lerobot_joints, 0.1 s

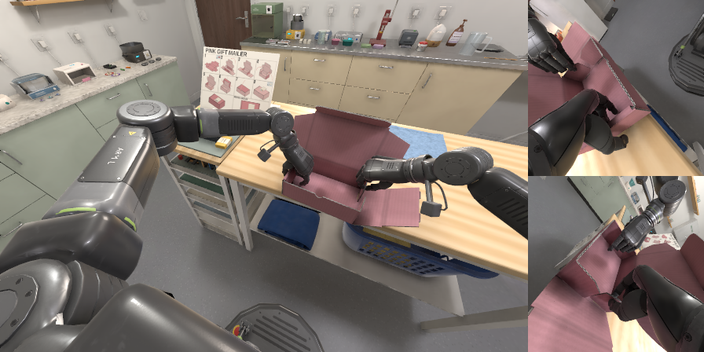R joints 76 41 -73 94 90 -52 -43, 542 -91 913, 30 5 -95, 11 99 9, 0, tips 16 39 123, 17 52 123, 6 43 72, -10 41 64, -21 39 57. L joints 94 36 -101 84 108 -58 -57, 524 123 874, 16 18 -97, 10 98 19, 29, tips 15 -16 124, 15 -77 125, 6 -44 75, -10 -40 66, -22 -39 60. Torso joints 265. Base. Head 24 44. Camera 97 34 1354, 61 29 -74, 41 -91 -3
{"right_j1.pos": 75.9, "right_j2.pos": 41.3, "right_j3.pos": -73.2, "right_j4.pos": 93.6, "right_j5.pos": 90.2, "right_j6.pos": -52.3, "right_j7.pos": -43.2, "right_grip.pos": 0, "right_thumb_x.pos": 16.1, "right_thumb_y.pos": 39.1, "right_thumb_z.pos": 122.7, "right_index_x.pos": 17.1, "right_index_y.pos": 51.8, "right_index_z.pos": 123.1, "right_middle_x.pos": 6.4, "right_middle_y.pos": 43.5, "right_middle_z.pos": 71.6, "right_ring_x.pos": -9.6, "right_ring_y.pos": 40.7, "right_ring_z.pos": 64.0, "right_little_x.pos": -21.4, "right_little_y.pos": 39.4, "right_little_z.pos": 57.5, "left_j1.pos": 93.9, "left_j2.pos": 35.7, "left_j3.pos": -100.7, "left_j4.pos": 84.4, "left_j5.pos": 108.0, "left_j6.pos": -57.6, "left_j7.pos": -56.8, "left_grip.pos": 30, "left_thumb_x.pos": 15.1, "left_thumb_y.pos": -16.3, "left_thumb_z.pos": 124.1, "left_index_x.pos": 15.2, "left_index_y.pos": -76.7, "left_index_z.pos": 125.4, "left_middle_x.pos": 5.9, "left_middle_y.pos": -43.7, "left_middle_z.pos": 74.6, "left_ring_x.pos": -9.9, "left_ring_y.pos": -40.2, "left_ring_z.pos": 65.9, "left_little_x.pos": -21.7, "left_little_y.pos": -39.2, "left_little_z.pos": 59.9, "t1.pos": 264.7, "forward.pos": 0.0, "left.pos": 0.0, "turn_left.pos": 0.0, "pan.pos": 24.1, "tilt.pos": 44.0}

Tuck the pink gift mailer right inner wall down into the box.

{"right_j1.pos": 75.9, "right_j2.pos": 41.3, "right_j3.pos": -73.1, "right_j4.pos": 93.6, "right_j5.pos": 90.3, "right_j6.pos": -52.3, "right_j7.pos": -43.3, "right_grip.pos": 0, "right_thumb_x.pos": 18.9, "right_thumb_y.pos": 64.8, "right_thumb_z.pos": 110.0, "right_index_x.pos": 22.0, "right_index_y.pos": 29.1, "right_index_z.pos": 110.5, "right_middle_x.pos": 6.4, "right_middle_y.pos": 43.5, "right_middle_z.pos": 68.2, "right_ring_x.pos": -9.6, "right_ring_y.pos": 40.6, "right_ring_z.pos": 60.4, "right_little_x.pos": -20.3, "right_little_y.pos": 40.4, "right_little_z.pos": 55.1, "left_j1.pos": 93.5, "left_j2.pos": 35.1, "left_j3.pos": -101.3, "left_j4.pos": 84.1, "left_j5.pos": 107.3, "left_j6.pos": -57.3, "left_j7.pos": -56.5, "left_grip.pos": 40, "left_thumb_x.pos": 15.2, "left_thumb_y.pos": -16.3, "left_thumb_z.pos": 123.8, "left_index_x.pos": 14.1, "left_index_y.pos": -96.4, "left_index_z.pos": 124.5, "left_middle_x.pos": 5.8, "left_middle_y.pos": -43.8, "left_middle_z.pos": 74.6, "left_ring_x.pos": -10.0, "left_ring_y.pos": -40.1, "left_ring_z.pos": 65.5, "left_little_x.pos": -21.5, "left_little_y.pos": -39.3, "left_little_z.pos": 60.0, "t1.pos": 264.3, "forward.pos": 0.0, "left.pos": 0.0, "turn_left.pos": 0.0, "pan.pos": 24.1, "tilt.pos": 44.0}
